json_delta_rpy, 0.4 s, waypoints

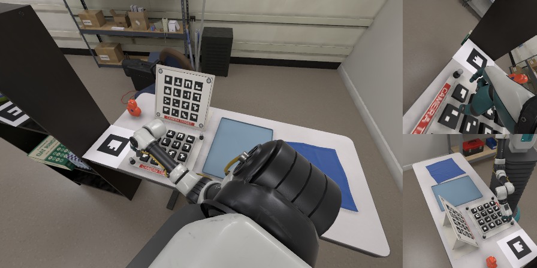R 526 -196 65, 0 -1 -100, 92 40 0, 44, tips 15 7 124, 15 87 125, 6 44 68, -10 40 60, -22 40 53. Base. Head -50 51. Camera 44 -61 732, 40 -48 -78, -77 -64 0

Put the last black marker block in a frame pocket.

{"arm": {"position": {"x": 13.8, "y": -88.2, "z": 44.6}, "rotation": {"roll": -0.5, "pitch": -0.8, "yaw": 11.5}, "grip": 0.46, "thumb": {"thumb_x": 0.0, "thumb_y": -0.8, "thumb_z": -0.1}, "index": {"index_x": 0.0, "index_y": 0.7, "index_z": -0.1}, "middle": {"middle_x": 0.0, "middle_y": -0.7, "middle_z": 6.4}, "ring": {"ring_x": 0.0, "ring_y": 0.2, "ring_z": 3.2}, "little": {"little_x": 0.5, "little_y": -0.6, "little_z": 5.7}}}
